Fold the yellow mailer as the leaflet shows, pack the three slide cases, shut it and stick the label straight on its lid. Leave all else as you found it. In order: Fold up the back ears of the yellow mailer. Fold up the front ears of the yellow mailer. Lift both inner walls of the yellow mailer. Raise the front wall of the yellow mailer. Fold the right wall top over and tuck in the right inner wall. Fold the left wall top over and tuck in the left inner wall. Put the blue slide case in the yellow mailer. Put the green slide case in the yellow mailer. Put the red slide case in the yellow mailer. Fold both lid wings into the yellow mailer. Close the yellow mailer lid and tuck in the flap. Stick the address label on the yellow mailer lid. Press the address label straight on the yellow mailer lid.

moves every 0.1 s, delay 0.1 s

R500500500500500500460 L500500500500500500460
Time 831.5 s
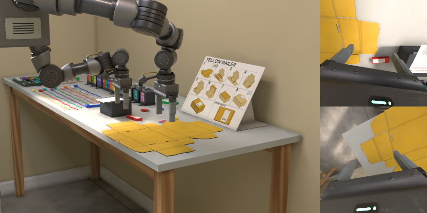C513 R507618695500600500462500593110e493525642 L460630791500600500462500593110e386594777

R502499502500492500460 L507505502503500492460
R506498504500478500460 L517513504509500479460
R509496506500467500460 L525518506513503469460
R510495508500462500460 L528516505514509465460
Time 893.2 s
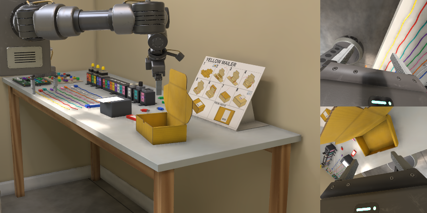C513 R500594724501590544509544411096e493524633 L358632869500600500581500559106e305536859

hold
hold
R499499499
R498498498
hold
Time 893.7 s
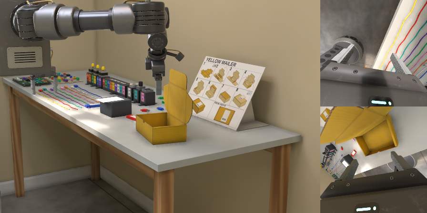C513 R499594724501590544509544411096e493524633 L358632869500600500581500559106e305536859

L500500500
hold
hold
B503500497
B514500485
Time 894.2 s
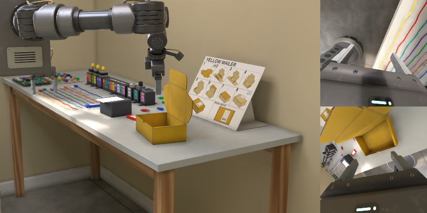C513 R499594724501590544509544411096e493524633 L358632869500600500581500559106e306536859

B529499467
R505503499 L505500501 B543498451
L509500501 B550498445
B549498448
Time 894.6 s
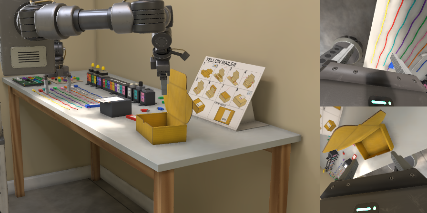C513 R512593713506590544499544410096e497524622 L387632873501600500586499550106e340536870

B539498457
B523499474
L491499499
R491495502 L489499500
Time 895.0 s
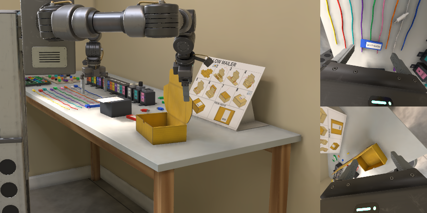C513 R528595701509590543489544411096e500524614 L421632873499600500591501541106e365535875

R494496502
hold
hold
hold
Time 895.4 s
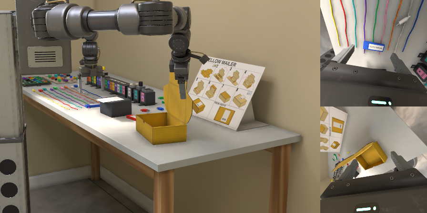C513 R525594702510590543490544411096e500524614 L417632874500600500591500541106e363536875

hold
hold
R497498501
hold
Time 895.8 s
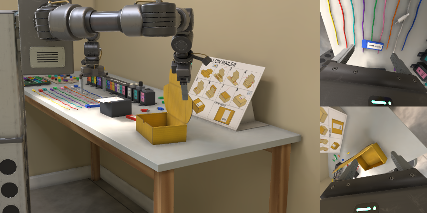C513 R525594702510590543490544411096e500524614 L417632874500600500591500541106e364536875

L502501500
L502507498500499500500
R500500499 L501516496500498500500
L501527495500497500500
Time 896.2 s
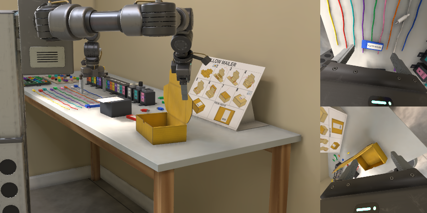C513 R526594702510590543490544411096e500524614 L418634873500600500591500542106e366535875

L502534495500496500500
L502532496e527497508
L502524498e522497505
L500515499
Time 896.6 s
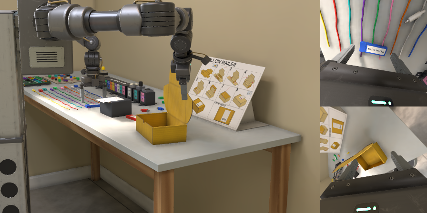C513 R526594702510590543490544411096e500524614 L419646872500600500589501546106e376534878

L500510500500500499474
L499506500
L499503500500500500500
hold
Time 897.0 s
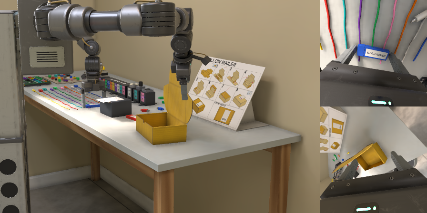C513 R526594702510590543490544411096e500524614 L418650872500600500589500546084e378535878

hold
hold
L500500499500500500496
hold
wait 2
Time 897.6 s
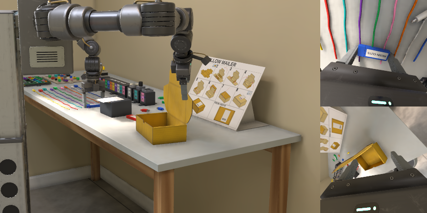C513 R526594702510590543490544411096e500524614 L419650871500600500589500546083e378535878

L503482499500501500500
L508463498500502500500
L524454493500507500500
L540456487500513500500
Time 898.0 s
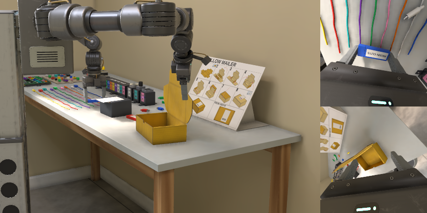C513 R526594702510590543490544411096e500524614 L423639870500600500591500542083e374533878

L551461477500518501500
L553468467500520501500
L547479456500521501500
L540486447500522500500
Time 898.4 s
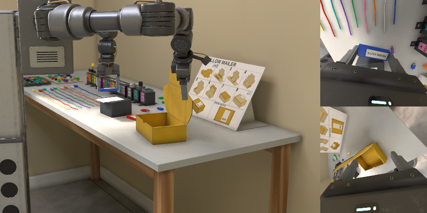C513 R526594702510590543490544411096e500524614 L443626858500600500599500516083e392532879

L534492440500522500500
L531496437500521500500
L530499436499521500500e572501483
L529500436499521500500e575496476
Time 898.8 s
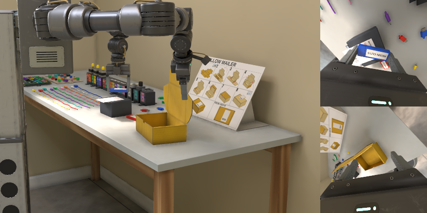C513 R526594702510590543490544411096e500524614 L456624833500600500599500486083e420533875

L527501436499520500500e577491467
L526501435500520500500e577493459
L525501435500520499500e571496454
L525502435500520499500
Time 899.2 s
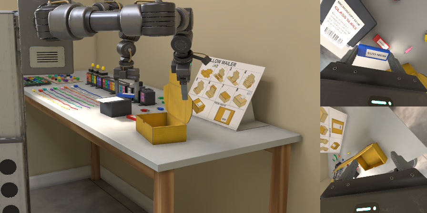C513 R526594702510590543490544411096e500524614 L466624807500600501591500458083e451530859

L526502435499520500500
L526501435499521500500e553500440
L526501435500521500500e548491434
L525501435500520500500e541490433
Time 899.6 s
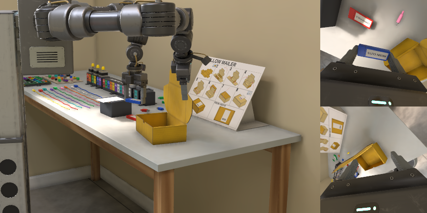C513 R526594702510590543490544411096e500524614 L477625781500600500575500434083e473530834

L525501436500520500500
L525502436499520499500
L525502437499520500500
L525501438500519500500
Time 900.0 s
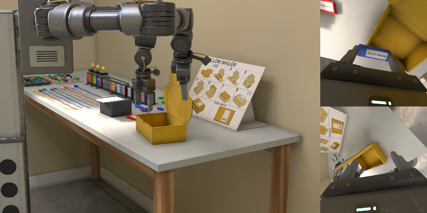C513 R526594702510590543490544411096e500524614 L487626755499600500553501415083e484530808

L523501442500518499500e512498441
L519501450500516499500
L512500470499510499500
L504499489
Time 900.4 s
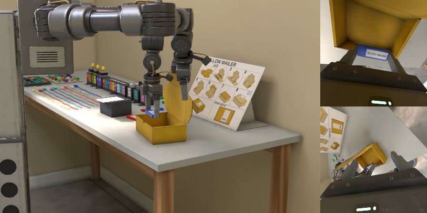C513 R526594701510590543490544411096e500524614 L495627734500600501534501406083e487529788

hold
hold
L500500501
hold
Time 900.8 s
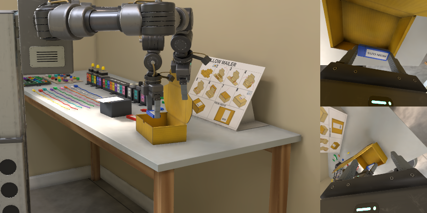C513 R526594702510590543490544411096e500524614 L495627735500600500533499406083e487529788

hold
L500500499
hold
hold
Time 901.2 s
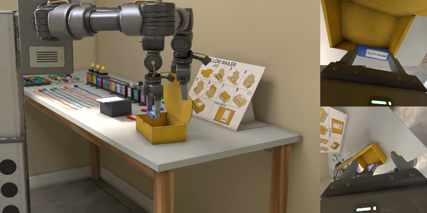C513 R526594702510590543490544411096e500524614 L495627734500600500533500406083e487529788

hold
hold
L500514500
L500529500
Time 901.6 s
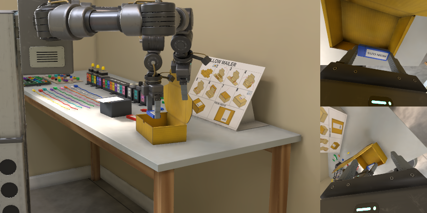C513 R526594702510590543490544411096e500524614 L495628734500600500534500406083e487531788

L499540501
L500540501
L500536500
L500528500
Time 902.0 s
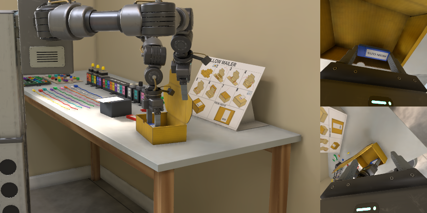C513 R526594702510590543490544411096e500524614 L495644734500600500534500406083e486543785

L499517500
L500510500500500500511
hold
L500502500
